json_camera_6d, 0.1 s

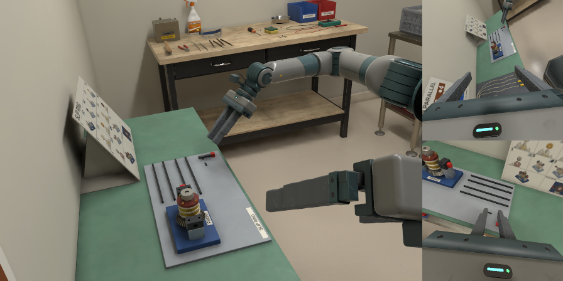R 10 -8 1271, -59 81 7, -44 -39 81, 29. L 137 81 459, -39 23 89, 92 17 36, 128. Base. Camera 685, -8 -88 -47
{"right": {"position": [0.010, -0.008, 1.271], "rotation": [-0.680, -0.443, -0.585, -0.440, -0.392, 0.808], "gripper": 0.029}, "left": {"position": [0.137, 0.081, 0.459], "rotation": [0.071, -0.957, 0.280, 0.918, 0.172, 0.357], "gripper": 0.128}, "base": [0.000, 0.000, 0.000]}

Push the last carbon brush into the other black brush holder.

{"right": {"position": [0.024, -0.001, 1.313], "rotation": [-0.726, -0.495, -0.478, -0.269, -0.434, 0.859], "gripper": 0.029}, "left": {"position": [0.137, 0.080, 0.458], "rotation": [0.085, -0.964, 0.253, 0.918, 0.175, 0.357], "gripper": 0.128}, "base": [0.000, 0.000, 0.000]}
